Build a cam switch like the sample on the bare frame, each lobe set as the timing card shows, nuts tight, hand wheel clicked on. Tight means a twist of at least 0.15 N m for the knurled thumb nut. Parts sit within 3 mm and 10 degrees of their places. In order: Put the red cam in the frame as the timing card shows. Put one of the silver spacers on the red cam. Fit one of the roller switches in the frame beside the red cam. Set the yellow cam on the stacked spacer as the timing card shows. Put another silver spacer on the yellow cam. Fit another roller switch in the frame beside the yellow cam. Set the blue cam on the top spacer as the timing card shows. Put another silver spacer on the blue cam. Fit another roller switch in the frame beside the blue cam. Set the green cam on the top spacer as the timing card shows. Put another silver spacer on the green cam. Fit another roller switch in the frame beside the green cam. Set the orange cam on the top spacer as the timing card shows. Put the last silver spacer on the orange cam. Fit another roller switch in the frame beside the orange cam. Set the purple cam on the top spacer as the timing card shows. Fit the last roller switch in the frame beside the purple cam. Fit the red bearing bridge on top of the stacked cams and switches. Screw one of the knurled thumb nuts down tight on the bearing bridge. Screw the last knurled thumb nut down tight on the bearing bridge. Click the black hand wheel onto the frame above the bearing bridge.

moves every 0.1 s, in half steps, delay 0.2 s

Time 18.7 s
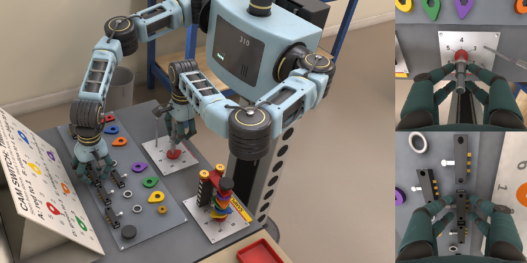C541 R444715445500600500415500447028t519478631i519522631m481522631r481478631e456643519 L503701475501600499447502585021t519519631i519481632m481485630r481516631e540637410

hold
hold
hold
hold
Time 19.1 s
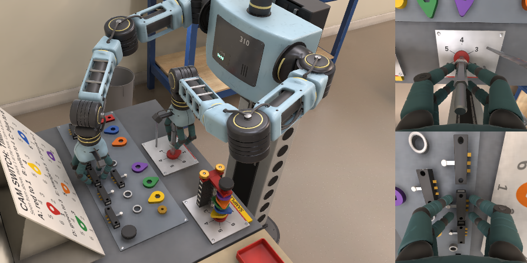C541 R444715445500600500415500447028t519478631i519522631m481522631r481478631e456643519 L503704475501600499447501585021t519518631i519481632m481485630r481516631e540638410

R502500501t500506500i500495500m500495500r500505500 L502496501t500499500i500501500
R502502501 L500492500t500501500i500499500
Rt500506500i500495500m500495500r500505500 L500480500t500503500i500496500m500498500r500502500
Rt500506500i500495500m500495500r500505500 L502466501t500505500i500494500m500495500r500505500
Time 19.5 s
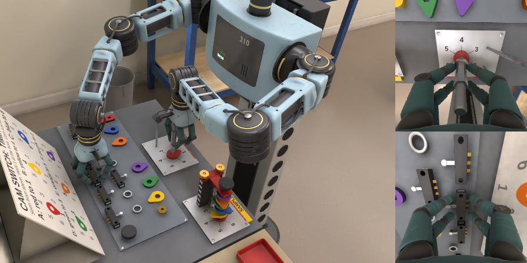C541 R444715445500600500415500447021t519482632i519519631m481519631r481481631e456643519 L503703475500600499447501585019t519518631i519483631m481485630r481516631e540637410

Rt500506500i500495500m500495500r500505500 L502440501t500507500i500492500m500491500r500508500
Rt500501500i500499500m500495500r500505500 L501418498
R501500503t500503498i500495498m500496498r500504498 L498400493m500494501
R501498503t500507497i500490496m500491496r500508496 L495396484501498498500r500503501
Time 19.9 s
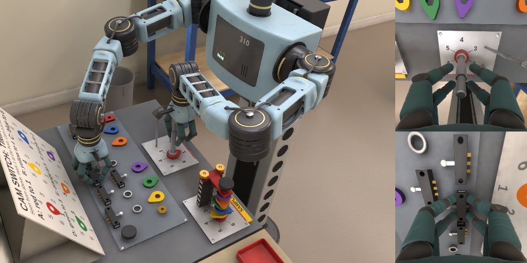C541 R444715445500600500415500447015t519486632i519517632m481516632r481484632e456643519 L503697475500600499447501585031t519524631i519477632m481479631r481522631e540634409

R503490503t500508496i500488495m500490495r500510495 L490416459501480498500
R506478506t500508497i500489496m500490496r500510496 L482444433500458500500m500499500
R515462511500502500500 L474482407500428500500
R525448519500504500500 L469518391500406500500
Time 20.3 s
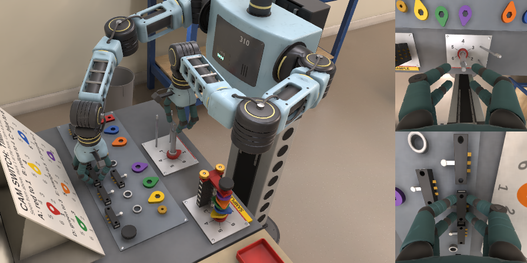C541 R444714445500600500415500447013t519487631i519516631m481515631r481485631e456643519 L501681469500600499439501579036t519526631i519474632m481475631r481526631e544627406

R538434532500518500500 L469550384498392499500
R551422544500536500500 L470574387498386499500
R565412557501558498500 L472590394497382501500
R577406567501576498500 L474596399497382501500
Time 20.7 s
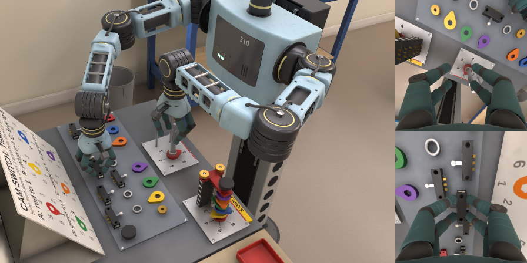C541 R449704449499600499411499455013t519487631i519516631m481515631r481485631e452638526 L496686450501600500406501534036t519526631i519474632m481475631r481526632e553630401

R585406574501586498500 L476594412497384501500e521534492
R590408578503590499500 L482584427497388501500
R593414581503592499500 L487568449497406501500
R598424585503592497500 L494552468497428501500
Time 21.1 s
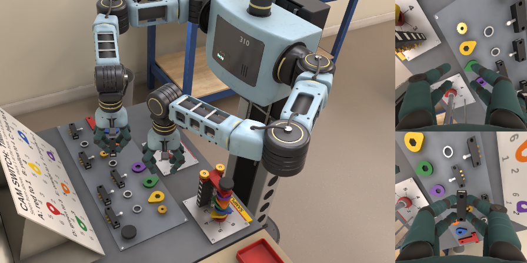C541 R462689460499600499400499498013t519487631i519516631m481515631r481485631e447631536 L492702435501600500405501468036t519526631i519474632m481475631r481526632e558636399

R603440589503592497500 L497530484497458501500
R605456591501592496500
R600476588503592499500 L500504500499494502500
R589490576503588499500
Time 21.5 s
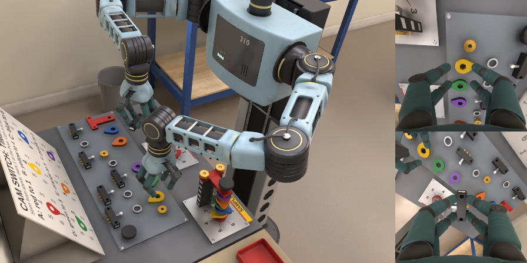C541 R476679472499600499410500543013t519487631i519516631m481515631r481485631e445627544 L491708431501600500419501441036t519526631i519474632m481475631r481526632e559639399

R567502558503574497500e499490510
R548508541503556497500
R528506524501534498500
hold
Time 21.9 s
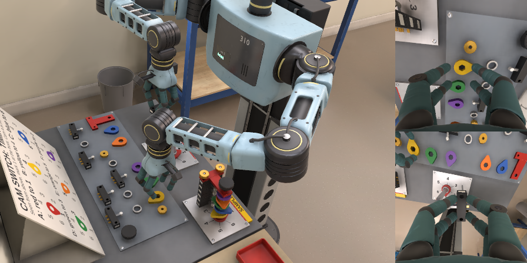C541 R490677485499600499442500581013t519487631i519516631m481515631r481485631e445625546 L491708431500600500420500440036t519526631i519474632m481475631r481526632e559639399

hold
R503500503
R502500501503500499500
hold
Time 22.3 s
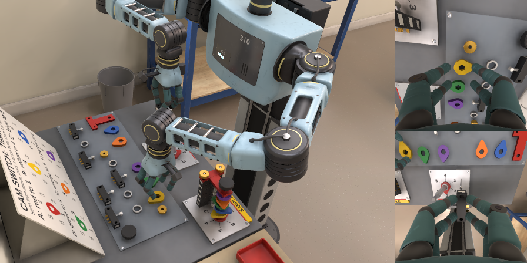C541 R492678486499600499448500585013t519487631i519516631m481515631r481485631e445625546 L491709431500600500420500440036t519526631i519474632m481475631r481526632e559639399

hold
hold
hold
hold
